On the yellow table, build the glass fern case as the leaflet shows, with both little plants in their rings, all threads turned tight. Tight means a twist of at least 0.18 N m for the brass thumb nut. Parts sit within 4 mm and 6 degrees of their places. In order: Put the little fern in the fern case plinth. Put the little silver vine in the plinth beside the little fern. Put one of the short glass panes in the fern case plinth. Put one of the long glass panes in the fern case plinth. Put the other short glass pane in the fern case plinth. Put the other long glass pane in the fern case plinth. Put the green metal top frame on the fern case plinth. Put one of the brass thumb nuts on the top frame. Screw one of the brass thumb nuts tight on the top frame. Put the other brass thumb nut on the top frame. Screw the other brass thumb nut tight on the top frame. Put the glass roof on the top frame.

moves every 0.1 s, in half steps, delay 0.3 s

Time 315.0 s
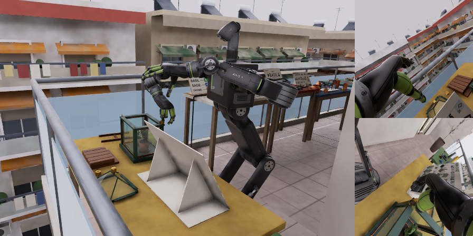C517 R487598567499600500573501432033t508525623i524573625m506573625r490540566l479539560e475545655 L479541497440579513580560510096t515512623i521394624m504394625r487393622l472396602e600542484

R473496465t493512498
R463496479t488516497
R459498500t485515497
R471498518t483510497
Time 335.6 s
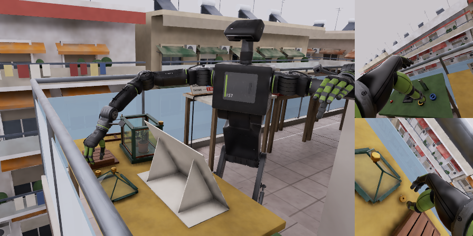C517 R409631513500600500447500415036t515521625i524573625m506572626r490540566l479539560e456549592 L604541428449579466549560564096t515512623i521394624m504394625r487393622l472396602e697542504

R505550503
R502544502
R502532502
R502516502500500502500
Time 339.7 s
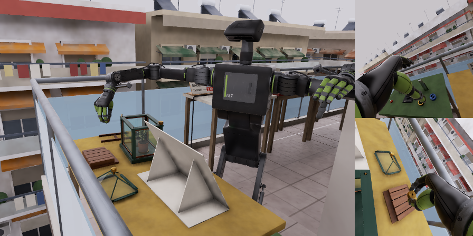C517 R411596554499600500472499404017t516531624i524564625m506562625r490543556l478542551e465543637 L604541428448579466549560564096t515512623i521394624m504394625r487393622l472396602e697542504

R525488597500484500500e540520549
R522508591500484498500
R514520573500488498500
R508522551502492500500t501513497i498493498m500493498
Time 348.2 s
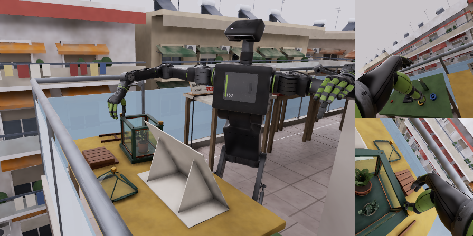C517 R420598582500600500455500411042t523516625i523573625m506573625r490540566l478539559e480545657 L604541428448579466549560564096t515512623i521394624m504394625r487393622l472396602e697542504

R525502532500488500500t494492501
R538500517500488500500t498489502
R542500496500488500500t501489501
R536498477500488498500t506493501
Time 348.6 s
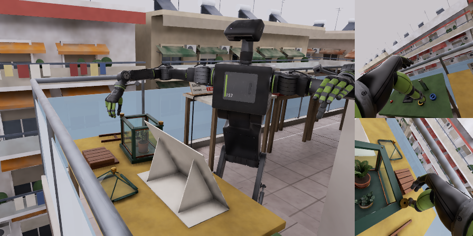C517 R416598586499600500463500407027t516531623i523573625m506573625r490540566l478539559e481546657 L603541428449579466549560564096t515512623i521394624m504394625r487393622l472396602e697542504

R520498466500488498500t508497501
R504498458500488500500t508503500
R485496464500490500500t506507500
R471496475500490500500t502512499
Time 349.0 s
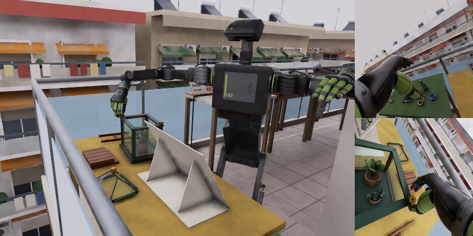C517 R423598588499600500473500404043t508515624i523573625m506573625r490540566l478539559e483547660 L603541429449579466549560564096t515512623i521394624m504394625r487393622l472396602e697542504

R464496495500488502500t497513499
R464498515498488502500t493511499
R475500529498488502500t488505500
R495502540500486500500t489498500
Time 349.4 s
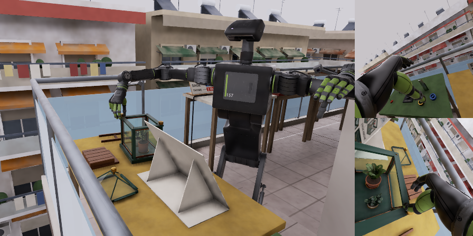C517 R422598581500600501481501402045t525513625i523573625m506573625r490540566l478539559e478546655 L604541428448578466549560564096t515512623i521394624m504394625r487393622l472396602e697542504

R516502538502488500500t491494501
R532502528502488500500t495490502
R540500508t499489502
R541498490t506490502e515508513
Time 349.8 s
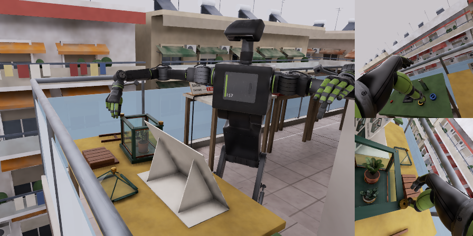C517 R417598585499600500490500400027t516531622i523573625m506573625r490540566l478539559e477547654 L604541428449579466549560564096t515512623i521394624m504394625r487393622l472396602e697542504

R529496472t509496501
R510496459t511502501
R488498460t509507500
R472498469t504512500
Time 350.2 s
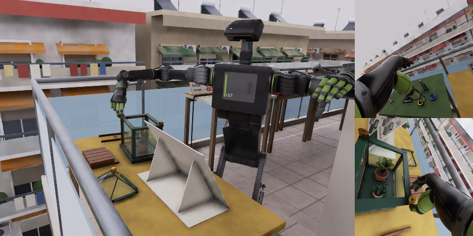C517 R424598588499600501495501400043t505515624i523573625m506573625r490540566l478539559e481548657 L603541429449579466549560564096t515512623i521394624m504394625r487393622l472396602e697542504

R461498489t498515499
R459498510t494513499
R468498527
R487502539t489499501
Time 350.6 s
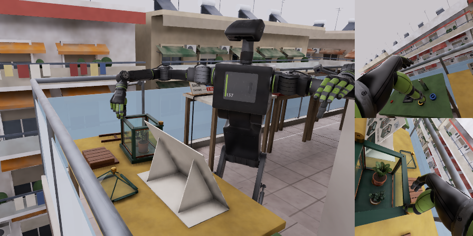C517 R423598582500600501495501400046t525512625i523573625m506573625r490540566l478539559e477547654 L604541428448578466549560564096t515512623i521394624m504394625r487393622l472396602e697542504

R510502539t488494501
R527502533t489488502
R525502524t495483503
R515502513t502479504
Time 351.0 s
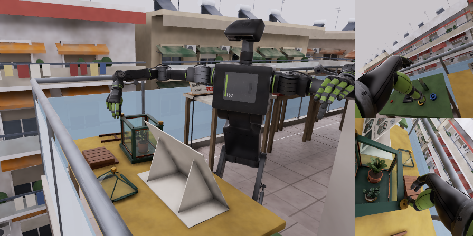C517 R418598584500600500495500400026t522532622i523573625m506573625r490540566l478539559e476547653 L604541428449579466549560564096t515512623i521394624m504394625r487393622l472396602e697542504

Rt506480503
Rt510488501
Rt506500500
Rt505505500
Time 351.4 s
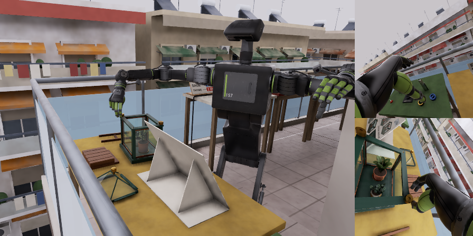C517 R421598589499600501495501400035t504523623i523573625m506573625r490540566l478539559e480547656 L603541428449579466549560564096t515512623i521394624m504394625r487393622l472396602e697542504

R500498498t502507500
R500498498
Rt500504500
R502498498t500505500
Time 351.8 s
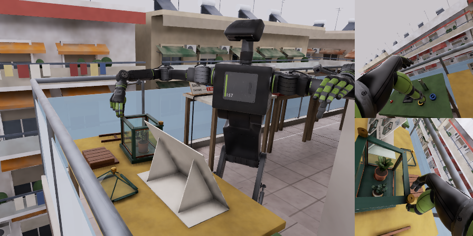C517 R422598589499600501495501400044t514514624i523573625m506573625r490540566l478539559e480547657 L604541428448579466549560564096t515512623i521394624m504394625r487393622l472396602e697542504

hold
Rt501506499
R507498493
R520498486t501507499
R526498475
R517498462t503510499
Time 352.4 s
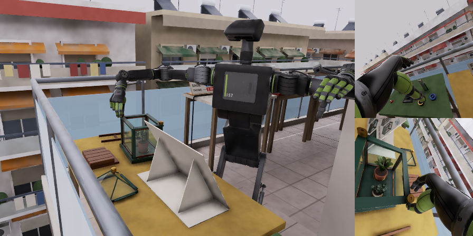C517 R422598589500600501495501400041t515517625i523573625m506573625r490540566l478539559e480547656 L604541428448579466549560564096t515512623i521394624m504394625r487393622l472396602e697542504

R500496457t501512499
R481498463t498513499
R466498480t496509499
R464500503t498499500
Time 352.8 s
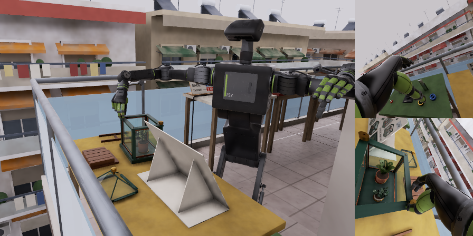C517 R425598586500600501495501400043t516515625i523573625m506573625r490540566l478539559e480547657 L604540429448579466549560564096t515512623i521394624m504394625r487393622l472396602e697542504

R472498522t499495500
R488498535t500493501e507512507
R505496538e518512519
R522498530
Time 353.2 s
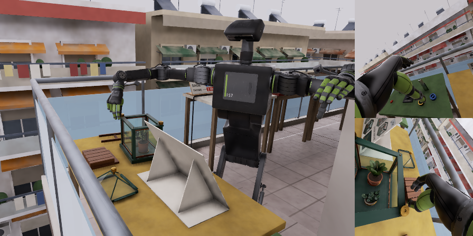C517 R419598581500600501495501400031t515527624i523573625m506573625r490540566l478539559e475546651 L604541428449579466549560564096t515512623i521394624m504394625r487393622l472396602e697542504

R536500517t502495500
R543498500
R539498480t507499500
R523496463t508504500
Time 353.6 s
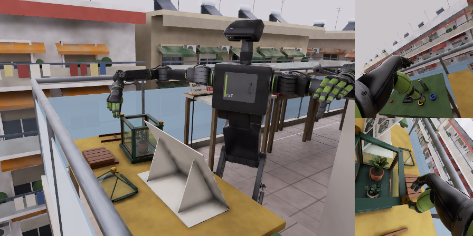C517 R419598587499600500495500400035t511523624i523573625m506573625r490540566l478539559e478548654 L603541428449579466549560564096t515512623i521394624m504394625r487393622l472396602e697542504

R504496456t509509500
R481496463t503511500
R467498478t499509500
R461498499t494509500
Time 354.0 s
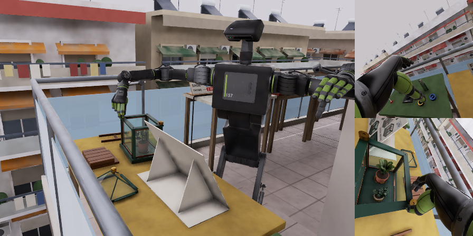C517 R425598586499600501495501400047t516511624i523573625m506573625r490540566l478539559e480547657 L604540429448578466549560564096t515512623i521394624m504394625r487393622l472396602e697542504

R463498517t489510500
R474498532t481508500
R487498537t476504500
R503500534t473497500
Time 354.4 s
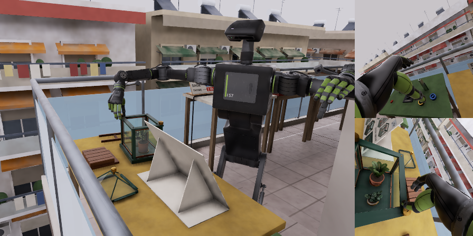C517 R421598581501600501495501400040t532518624i523573625m506573625r490540566l478539559e475546652 L604541428448578466549560564096t515512623i521394624m504394625r487393622l472396602e697542504

R515500526t471490501
R520498510t472484502e520508519
R517498495t474480502
R508498478t477477501
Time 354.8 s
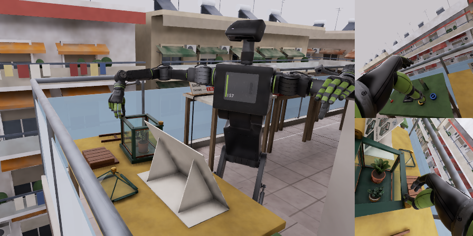C517 R422598586500600500495500400022t531536621i523573625m506573625r490540566l478539559e478547655 L605541428448579466549560564096t515512623i521394624m504394625r487393622l472396602e697542504

R491500473t480478500
R471500477t483481498
R457500488t483486498
R448500506
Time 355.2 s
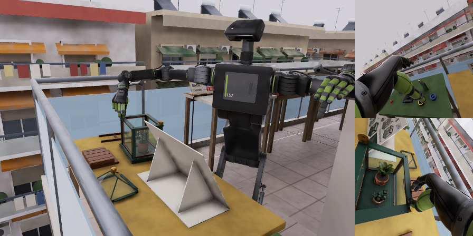C517 R426598584500600500495500400030t514528623i523573625m506573625r490540566l478539559e480547657 L604541428448579466549560564096t515512623i521394624m504394625r487393622l472396602e697542504

R450500524t476495497
R463502540
R481502549t470491497
R499502545t468487498
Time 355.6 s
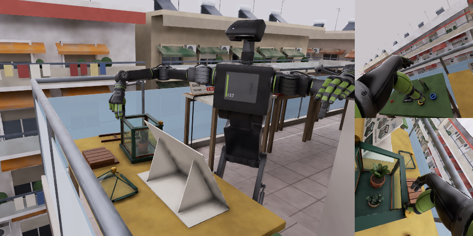C517 R423598580501600501494501400043t522515624i523573625m506573625r490540566l478539559e476546652 L605541428448578466548560564096t515512623i521394624m504394625r487393622l472396602e697542504

R516502529t469486497
R525502511t474484497
R523500493t479480497
R510500478t485480498
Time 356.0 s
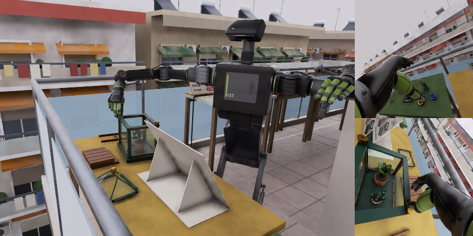C517 R420598585501600500494500400033t519525623i523573625m506573625r490540566l478539559e478547654 L604541428448579466549560564096t515512623i521394624m504394625r487393622l472396602e697542504

R494498471
R475498474t495492499
R462498483t498498500
R455500501t499504500
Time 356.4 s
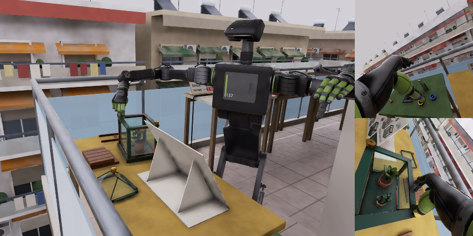C517 R426598584500600501495500400043t499515622i523573625m506573625r490540566l478539559e480547657 L604541428448579466549560564096t515512623i521394624m504394625r487393622l472396602e697542504

R459500518t495510500
R470502534t490512499e502510502
R486504542t485511498
R505506538t482507498
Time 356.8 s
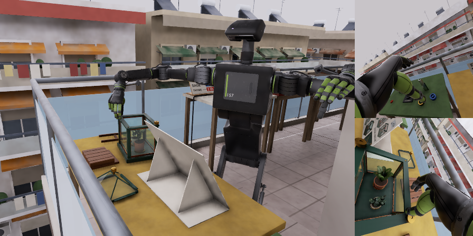C517 R421598581500600501494501400054t515504625i523573625m506573625r490540566l478539559e475546652 L605541428448578466549560564096t515512623i521394624m504394625r487393622l472396602e697542504

R521506524t480500498
R527504505t483495499
R526502487t488491500
R515500471t494490501
